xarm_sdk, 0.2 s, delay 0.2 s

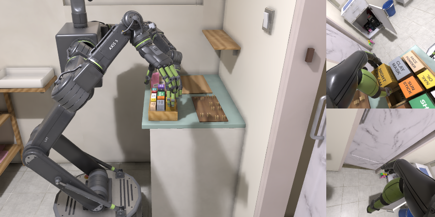R 319 -444 343, -1 0 -100, 79 -62 0, 96, tips 15 -12 123, 21 106 124, 4 106 125, -13 107 122, -28 104 102. L 420 -62 95, 1 4 -100, 18 98 4, 59, tips 17 -7 125, 22 -82 124, 4 -81 125, -10 -40 66, -22 -39 60. Base. Camera 187 -1338 708, 13 88 -45, 99 -15 0
right.set_servo_cartesian([318.5, -444.1, 342.9, -179.9, 0.4, 52.0])
right.set_gripper_position(850)
right.move_thumb(15.0, -12.0, 123.1)
right.move_index(21.1, 105.6, 124.2)
right.move_middle(4.0, 106.3, 125.3)
right.move_ring(-12.5, 106.7, 121.6)
right.move_little(-28.1, 104.4, 102.2)
left.set_servo_cartesian([420.5, -61.6, 95.3, 177.6, 0.0, 169.6])
left.set_gripper_position(525)
left.move_thumb(16.7, -7.1, 124.8)
left.move_index(21.7, -81.6, 124.3)
left.move_middle(4.0, -81.3, 124.8)
left.move_ring(-9.8, -40.0, 66.4)
left.move_little(-21.6, -39.4, 59.9)
base.move(0.0, 0.0, 0.0)

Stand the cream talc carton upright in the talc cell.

right.set_servo_cartesian([318.5, -444.1, 343.0, -179.9, 0.4, 52.0])
right.move_thumb(14.9, -12.0, 123.1)
left.set_servo_cartesian([420.0, -57.5, 110.3, 177.5, 0.0, 171.8])
left.set_gripper_position(537)
left.move_thumb(15.8, -8.7, 124.8)
left.move_index(22.6, -83.9, 125.3)
left.move_middle(6.2, -85.0, 125.0)
left.move_ring(-9.9, -40.0, 66.5)
left.move_little(-21.4, -39.4, 60.0)
base.move(0.0, 0.2, 0.0)
